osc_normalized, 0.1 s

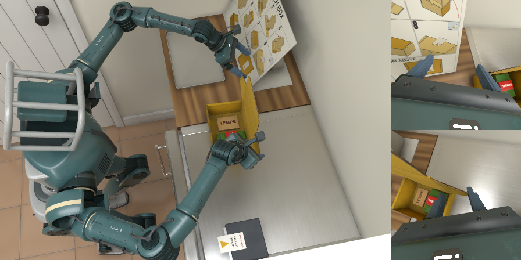R 612 -116 156, 55 28 -79, 44 -90 0, 51. L 665 225 145, 68 -30 -67, -36 -93 6, 99. Base. Camera 373 -557 1262, 5 44 -89, 98 -18 -3

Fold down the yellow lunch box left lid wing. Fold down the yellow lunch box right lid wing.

[-0.045, 0.033, -0.014, -0.009, 0.011, -0.046, 0.10, -0.063, -0.022, -0.002, 0.000, 0.000, 0.000, -0.82, 0.000, 0.000, 0.000]
